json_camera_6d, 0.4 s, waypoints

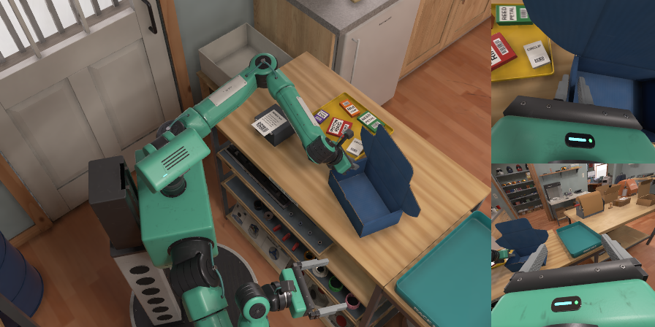R 214 299 1248, 95 -14 26, 27 77 -58, 110. L 379 1 1775, 66 22 72, 36 75 -56, 19. Base. Camera 2404, -5 -58 -81
{"right": {"position": [0.214, 0.299, 1.248], "rotation": [0.126, -0.620, -0.774, 0.269, 0.772, -0.575], "gripper": 0.110}, "left": {"position": [0.379, 0.001, 1.775], "rotation": [0.657, -0.628, -0.417, 0.361, 0.748, -0.557], "gripper": 0.019}, "base": [0.000, 0.000, 0.000]}

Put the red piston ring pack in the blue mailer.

{"right": {"position": [0.215, 0.299, 1.248], "rotation": [0.124, -0.621, -0.774, 0.269, 0.772, -0.576], "gripper": 0.110}, "left": {"position": [0.378, -0.004, 1.769], "rotation": [0.656, -0.629, -0.416, 0.360, 0.746, -0.560], "gripper": 0.036}, "base": [0.000, 0.000, 0.000]}
